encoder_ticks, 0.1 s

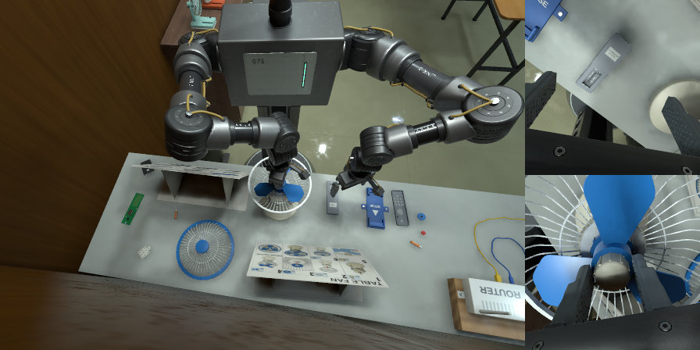R joints 105 -4 -107 114 -68 6 134, 382 6 256, 0 0 -100, 96 -29 0, 41. L joints 106 36 -121 132 -66 -4 -155, 400 250 233, 1 0 -100, 40 -92 1, 110. Torso joints 814. Base. Camera 762 -4 1095, -43 -6 -90, -3 100 -5
3238,2006,829,3349,1275,2117,3573,41,3258,2461,677,3550,1298,2001,284,110,814,0,0,2048

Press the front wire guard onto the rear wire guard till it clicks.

3259,2014,849,3359,1266,2140,3584,41,3258,2461,677,3551,1298,2000,286,110,814,0,0,2048
